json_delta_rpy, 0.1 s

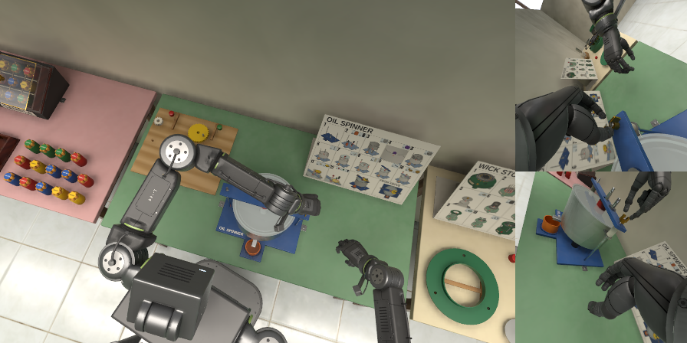R 424 -330 968, 0 0 -100, 49 87 0, 28, tips 13 19 104, 18 60 106, 3 60 105, -11 60 102, -23 62 92. L 473 -146 1062, 21 7 -97, -40 92 -2, 9, tips 13 -23 105, 13 -54 105, 6 -37 55, -9 -35 49, -18 -34 44. Base. Camera 159 -106 2055, 33 15 -93, 50 -86 3

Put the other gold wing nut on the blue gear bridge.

{"left": {"position": {"x": 0.7, "y": 15.0, "z": 7.1}, "rotation": {"roll": 0.0, "pitch": 0.5, "yaw": -1.1}, "grip": 0.19, "middle": {"middle_x": 0.0, "middle_y": 2.0, "middle_z": 2.1}, "ring": {"ring_x": 0.0, "ring_y": 1.0, "ring_z": 1.0}, "little": {"little_x": 0.0, "little_y": 1.0, "little_z": 1.1}}}
